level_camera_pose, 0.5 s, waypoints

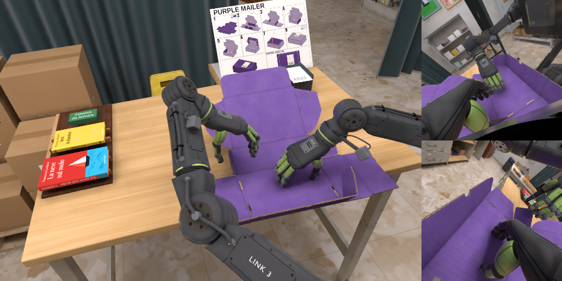R 206 644 578, -2 100 6, -98 0 -22, 70, tips 14 7 124, 19 93 125, 4 90 125, -13 92 122, -28 93 108. L 34 546 584, 12 99 -10, -98 10 -15, 70, tips 15 -4 124, 21 -89 125, 4 -89 125, -12 -90 121, -27 -91 108. Base. Camera 1461, -4 64 76, 100 6 0
R552661394498600506402500478070t500500500i500500500m500500500r500500500l500500500 L509637396512599490402510485070t500500500i500500500m500500500r500500500l500500500 B500500500

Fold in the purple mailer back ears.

R553666395500600506403502477071t502498500i502497501m500501500 L508639398513599490401512488063t500494500i500506500m500505500r500506500l500504501
